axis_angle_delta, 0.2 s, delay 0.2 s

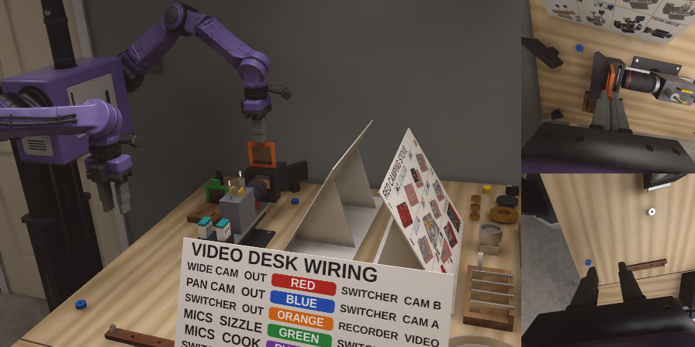R 431 -340 251, 0 -1 -100, 100 -1 0, 36. L 591 145 264, 0 0 -100, 1 -100 0, 5. Base. Camera 1199 -1226 755, -38 85 -37, 92 38 -8

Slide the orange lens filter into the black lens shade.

right position: 0.0 0.0 0.0
left position: 0.0 0.0 -1.0; rotation: 0.03 -0.95 0.31 0.1; gripper: 0.0
base: 0.0 0.0 0.0
